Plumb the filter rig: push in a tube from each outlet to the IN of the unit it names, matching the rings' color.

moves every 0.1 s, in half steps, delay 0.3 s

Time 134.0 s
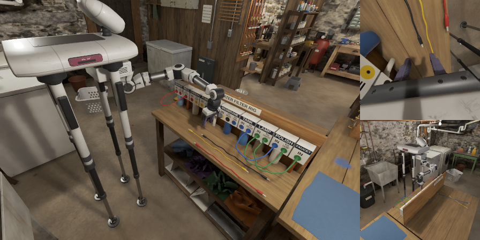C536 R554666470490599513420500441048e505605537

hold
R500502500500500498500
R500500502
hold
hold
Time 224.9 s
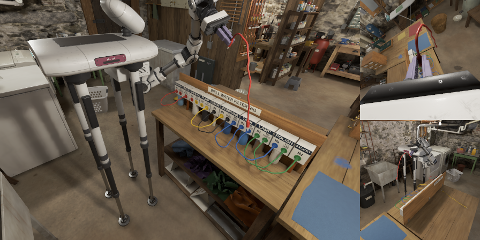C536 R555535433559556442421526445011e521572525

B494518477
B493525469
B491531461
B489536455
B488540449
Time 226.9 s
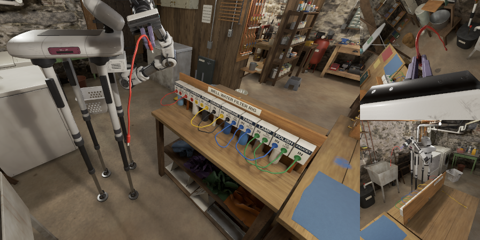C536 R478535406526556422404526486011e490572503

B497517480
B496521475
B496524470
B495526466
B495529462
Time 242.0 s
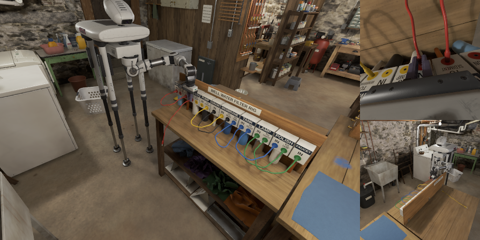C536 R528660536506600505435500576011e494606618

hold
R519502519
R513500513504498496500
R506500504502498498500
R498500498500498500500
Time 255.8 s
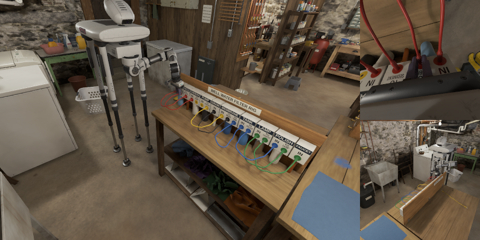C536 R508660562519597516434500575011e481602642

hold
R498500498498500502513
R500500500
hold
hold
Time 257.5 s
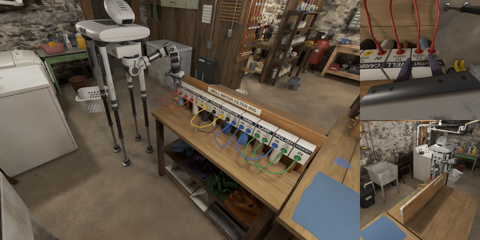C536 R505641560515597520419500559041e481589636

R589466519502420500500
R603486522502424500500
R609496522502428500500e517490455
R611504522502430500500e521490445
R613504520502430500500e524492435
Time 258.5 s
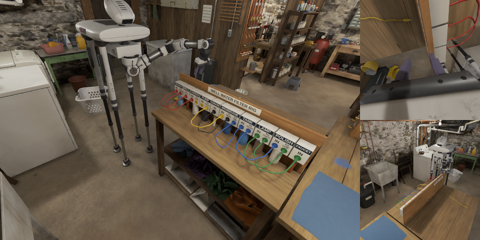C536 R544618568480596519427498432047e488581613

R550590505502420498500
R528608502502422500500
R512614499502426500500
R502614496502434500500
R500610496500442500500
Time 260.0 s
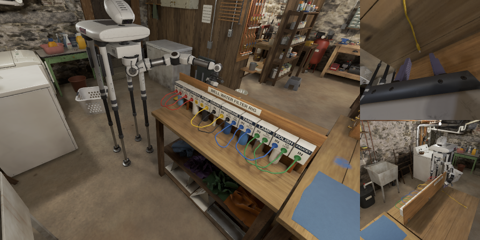C536 R566663570473596488541500409047e497603609

Re499474480
Re497472478
hold
Re501490490
hold
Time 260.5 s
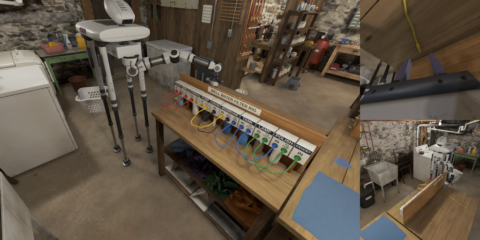C536 R566663570473596488541500409047e496597605

R500500500
hold
hold
R492526498e501508512
R484550493e505522524
R480562491e504532532
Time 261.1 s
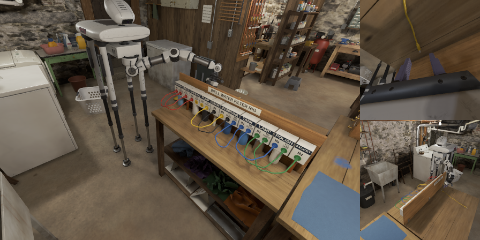C536 R566663570474596488541499409047e496594603

R486552493e505532526
R490532495e503520516
hold
hold
hold
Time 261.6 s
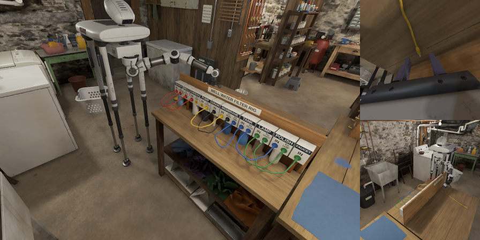C536 R563675569473596488541500409047e496599608

hold
R490524499500498500477e499512516
R478548499500494500500e498524532
R472564500500494502500
R476560499500494500500
R480554495
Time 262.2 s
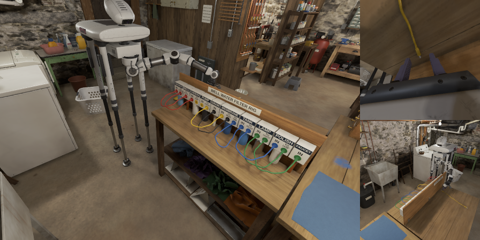C536 R561678568474596488542500409046e496601610

R484542495
R492524498
hold
hold
R500504500500500502476
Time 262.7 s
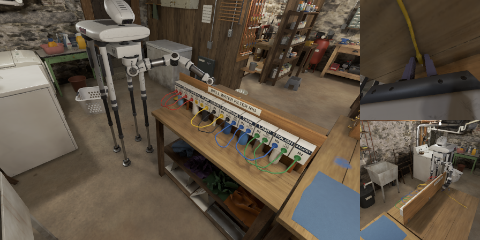C536 R556691568474596487545500411024e496606615

hold
hold
hold
hold
hold
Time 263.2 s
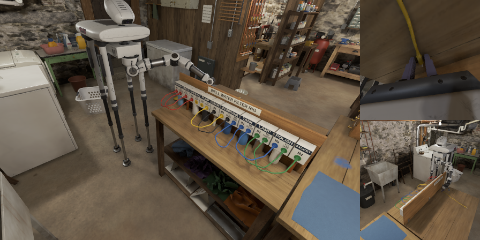C536 R556691568473595487545500411021e496606615

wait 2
R508464502500502498500
R514420507500506498500
R510378509502516496500
R498364506502526494500
R490358501502534492500e478434507
R484360501502536492500e477442509
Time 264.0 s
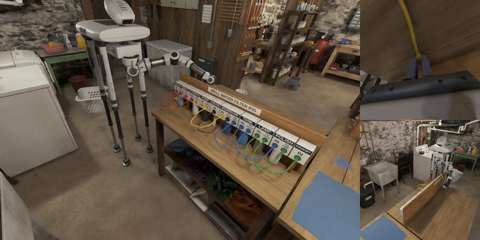C536 R557684568474596487543500410011e495603615

R482360501502536492500e477452511
R482358499502536492500e478452505
R482360499500536492500e482460503
R484360499500536492500e480462497
R484360499501536490500e488474493
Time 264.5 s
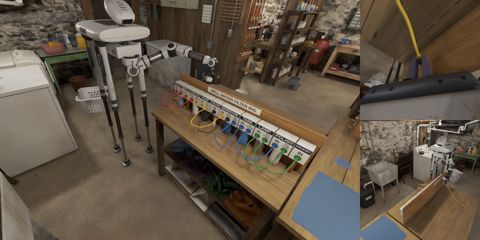C536 R555653569478597495521500402011e489587617

R484360497499538490500e490482491
R484360495493538484500e492494504
R486360493484536473500e493500516
R490360491472534456500e490510541
R495358488461536444500e483514557
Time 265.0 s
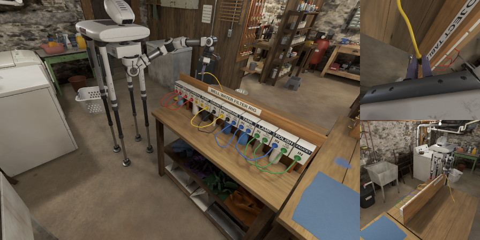C536 R550614569486599502486500401011e485579616

R495354480458540435500e479514559
R490356467462546432500e481512547
R481372439472558430500
R475396412484572433500
R468438386501582444500
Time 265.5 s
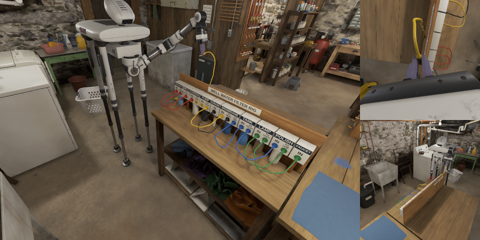C536 R547578566522595477452490413011e482580626

R465478372517584455500
R464516364528582466500
R464538366536582472500
R465550368539580476500
R465552370537580476500
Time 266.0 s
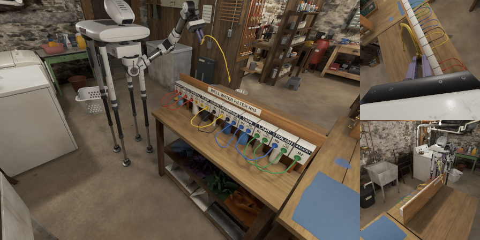C536 R541557543540575448411519459011e484581623

R465552372535582476500
R465552372533584476500
R467552372533584476500
R469554374531584478500
R471562384533580482500
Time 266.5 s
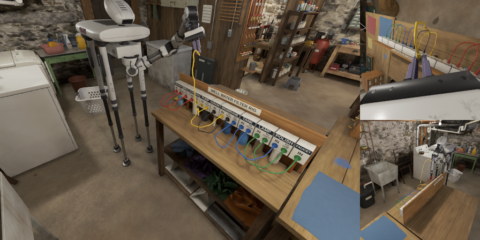C536 R532568510521585452415540534011e491580598

R474574400537572488500
R480594437540550496500
R489612477544526502500
R501622516540504506500
R508624539534490508500
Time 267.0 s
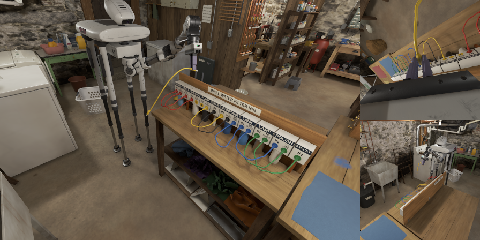C536 R524581483507594467461534586011e487580565

R513622557520480505500e543546561
R514620567510472501500e545542595
R514622573507464488500
R510624569511460479500
R507620560518458471500
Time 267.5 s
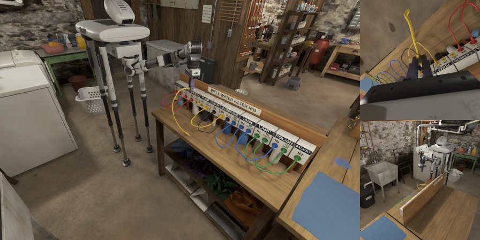C536 R524613483501600499470501595011e490590560

R507610556520458469500
R521588549515468477500
R538568544511482487500
R550550539
R550542535
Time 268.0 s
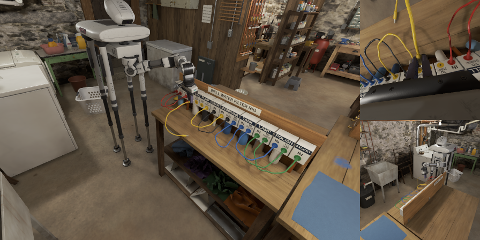C536 R526641498516598511443500582011e497598580

R548536531
R543532526
R527520516
R512508507
hold
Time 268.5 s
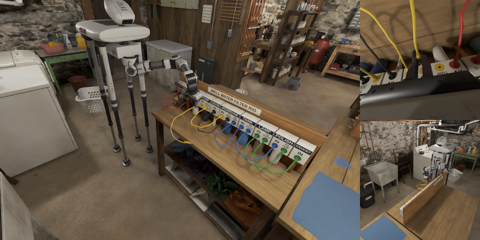C536 R538657510522595520434500575011e499603585

hold
hold
hold
hold
hold
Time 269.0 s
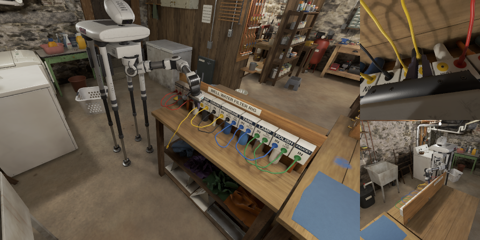C536 R541660512523595520434500575011e499605586

hold
hold
hold
hold
R508498508
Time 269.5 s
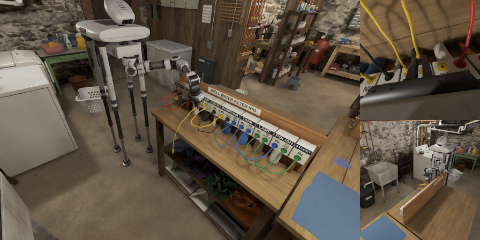C536 R541660512522595520434500575011e499605586

R515496517
R519496519
R515498515
R513500513
R513502513
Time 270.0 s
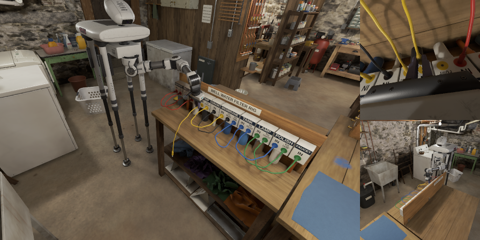C536 R543659513522595520434500575011e499605587

hold
R508500506
hold
hold
R511500511
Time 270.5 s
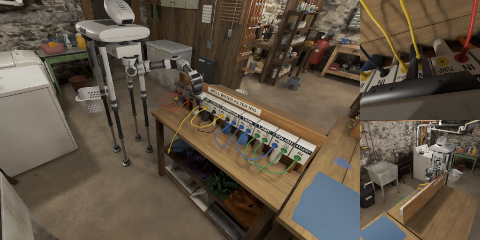C536 R545659516522596519434500575011e499605589

R515500515
R519500519502498496500
R521500521504498494500
R521500521
R525500525504498494500
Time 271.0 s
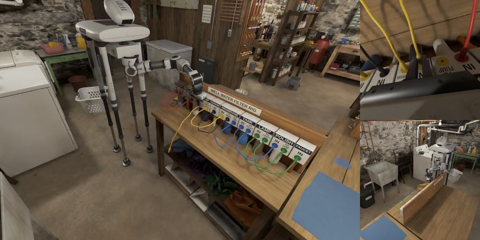C536 R546659516521596519434500575011e499605589

R528500528
R530502530
R530502530
R530502530506496492500
hold
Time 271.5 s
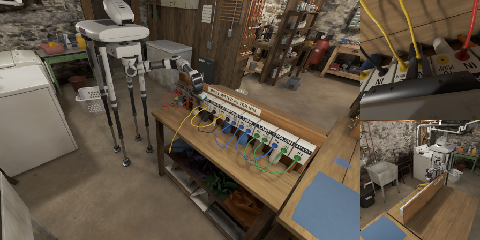C536 R547659517522596519435500576011e499605590

hold
R519500519504498494500
R511500513502498496500
R504500504502498498500
R496498498500498500500
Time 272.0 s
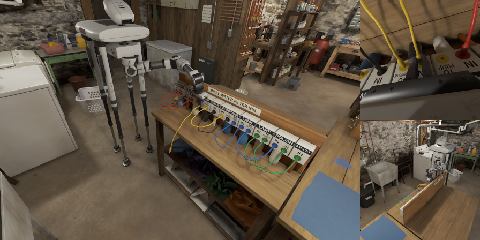C536 R547659518522596519435500576011e499605590

R496498498
R496498498500498500500
hold
hold
R500498500500500500513
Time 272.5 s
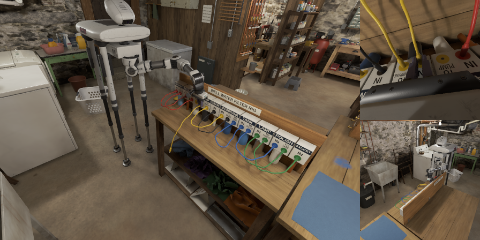C536 R547659518522596519434500575011e499605590

R502498502
hold
hold
hold
hold
hold
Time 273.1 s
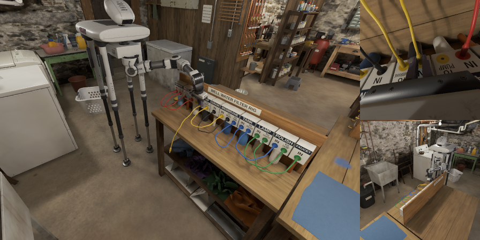C536 R547659518522596519434500575011e499605590

hold
R487476489500496502500
R469452476498490506524
R440450457491474510500
R419466445485456515500
R406486435479446519500e497490478
R404496432477440519500e499496484
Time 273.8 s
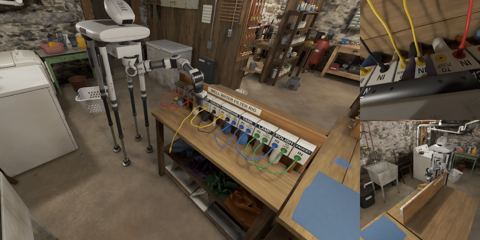C536 R545655515520596519432500573024e499602588

R402500430475440517500e500502494
R404500430473440514500
R406500429471438510500
R408498429469438508500
R410498429470438504500
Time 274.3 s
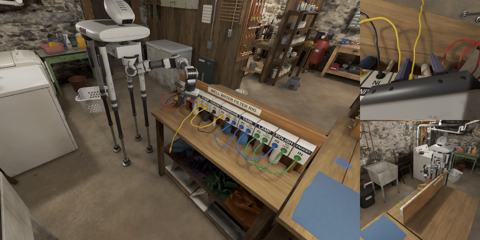C536 R522650500501600506407498536048e498601583

R412498429470438502500
R412498429470438498500e498496492
R418500433470438494500e499500482
R427510440471438490500e496494470
R437522446471438488500e492486459
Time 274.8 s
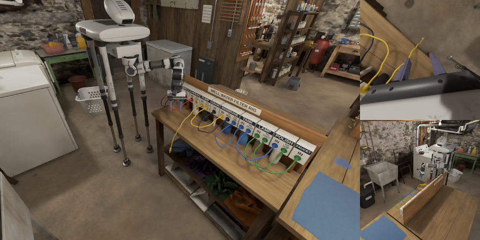C536 R499650482499598480401496484048e499602584

R448538455473438486500
R460550466475438485500
R475564477477436483500
R487576485479436479500
R496590494483436477500
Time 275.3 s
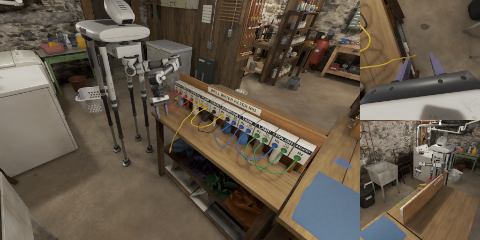C536 R482654467525589462422494437048e497599575

R502600502485436475500e470544396
R508606506487436473500e462556394
R509606511492436471500
R509608513496436470500
R507606512498436470500
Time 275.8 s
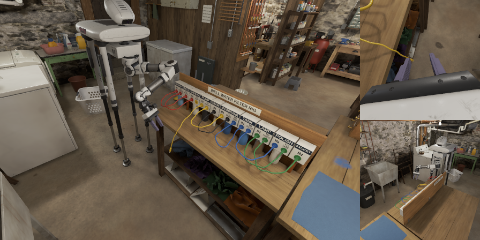C536 R478674464560575471465491407048e492605553

R507604514500442472500
R509602515501452478500
R515596515503466484500
R519588511503478490500
R522574509
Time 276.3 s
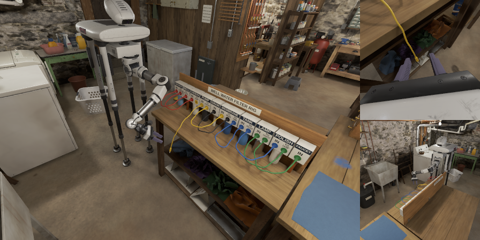C536 R481701466583555507515489402048e478628529

R520560507
R512534505
hold
R500500498500500500500
hold
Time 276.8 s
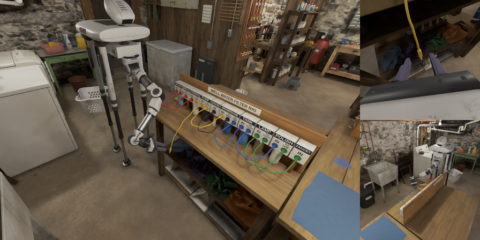C536 R485721469585547523532488406048e469644524

hold
hold
R522506507502502502486
R543512512506504502500
R551518515
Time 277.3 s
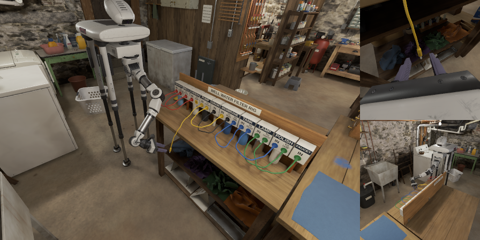C536 R486723469585547523532488406048e468645524

R541518510
R524514505
R510506503
hold
R500500500500500502466
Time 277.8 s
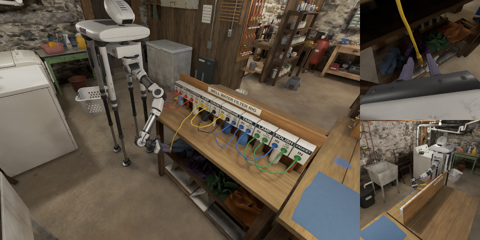C536 R495726472585548522530491405034e471645527

hold
hold
hold
hold
hold
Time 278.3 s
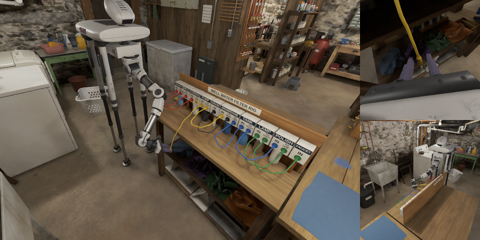C536 R496726472585548522530491405025e472645527

hold
hold
R490470493500502500500
R485440487500506502500
R489416487497522512500
R500412498497540520500
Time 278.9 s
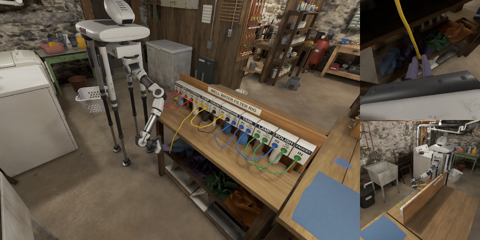C536 R496726472585548522530491405011e472645527

R511422511497554526500
R517438521500560530500
R519448525504562530500
R518448527506562530500
R516448529508562531500e539410628
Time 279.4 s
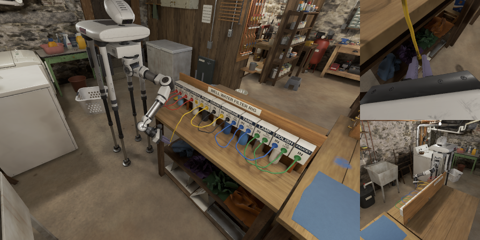C536 R494709470581558501507492401011e484627537

R516448531512562529500e523412622
R514448531514562527500e508412611
R516448533518562527500e502434606
R516448535521562525500e497452594
R520446535523562521500e495468580
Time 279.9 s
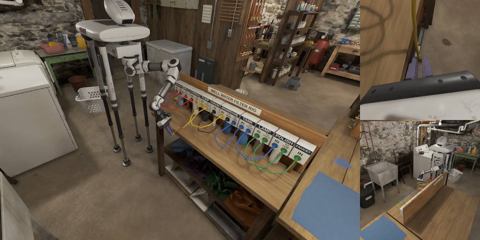C536 R499694478551579467452495412011e497605568

R520446535523562517500e500496568
R520446537525562515500e503510552
R520448541527562514500e502512532
R520448543529562510500
R520448543532562506500
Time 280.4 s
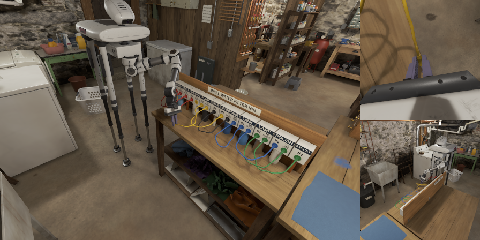C536 R503681488516593467415496448011e497594590

R523448545532562502500
R525448546532562498500
R529452546530562496500
R535460546531562492500e499494484
R543470551531562490500e503506490
